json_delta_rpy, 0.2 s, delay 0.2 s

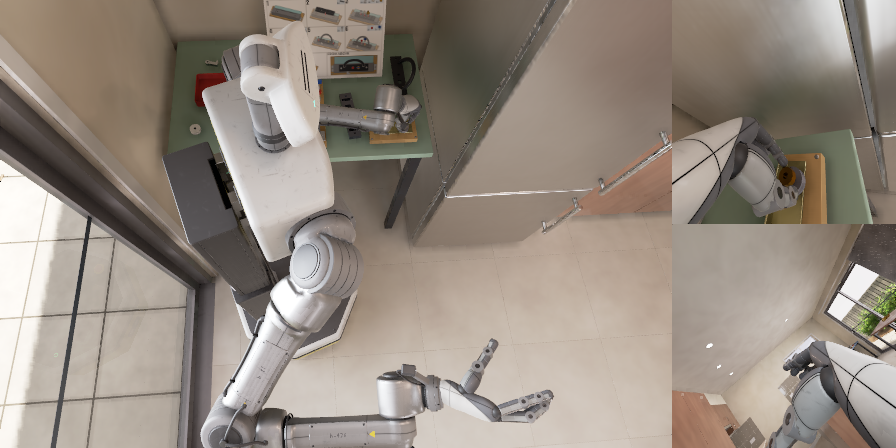R 312 -532 469, 96 24 13, 18 -91 37, 104, tips 9 -10 133, 25 112 135, 7 113 135, -11 113 131. L 559 257 59, 0 2 -100, -97 -25 0, 18, tips 15 -27 134, 16 -75 135, 7 -47 76, -11 -43 69. Base. Camera -22 -415 1263, 16 32 -93, 92 -39 2

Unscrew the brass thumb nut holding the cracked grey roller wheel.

{"right": {"position": {"x": -0.2, "y": 0.5, "z": 0.3}}, "left": {"position": {"x": -1.0, "y": -0.4, "z": -0.6}, "rotation": {"roll": 0.1, "pitch": 0.0, "yaw": -24.3}, "grip": 0.18}}
